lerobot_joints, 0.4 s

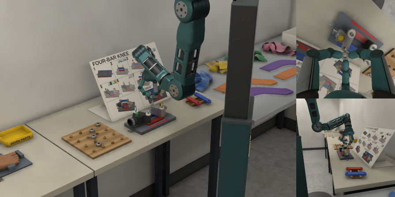R joints 35 1 113 -42 -106 -109, 286 -229 111, 0 0 -100, 51 86 0, 17, tips 0 -18 136, 14 8 136, -14 8 136. Torso joints 811. Base. Camera -185 1736 1052, 22 -88 -42, -97 -24 -1
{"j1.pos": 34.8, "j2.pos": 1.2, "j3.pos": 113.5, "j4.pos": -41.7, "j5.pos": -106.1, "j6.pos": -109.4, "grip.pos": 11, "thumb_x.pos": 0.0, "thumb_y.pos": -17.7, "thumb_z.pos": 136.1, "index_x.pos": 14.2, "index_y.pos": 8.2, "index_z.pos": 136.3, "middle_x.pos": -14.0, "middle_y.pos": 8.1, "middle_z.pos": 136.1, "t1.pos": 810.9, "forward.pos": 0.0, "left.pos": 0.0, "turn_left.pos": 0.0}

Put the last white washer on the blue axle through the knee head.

{"j1.pos": 34.8, "j2.pos": 0.4, "j3.pos": 111.0, "j4.pos": -41.1, "j5.pos": -103.5, "j6.pos": -107.1, "grip.pos": 1, "thumb_x.pos": 0.0, "thumb_y.pos": -16.1, "thumb_z.pos": 135.0, "index_x.pos": 12.3, "index_y.pos": 5.2, "index_z.pos": 134.9, "middle_x.pos": -12.0, "middle_y.pos": 5.1, "middle_z.pos": 134.1, "t1.pos": 811.0, "forward.pos": 0.1, "left.pos": 0.0, "turn_left.pos": 0.0}
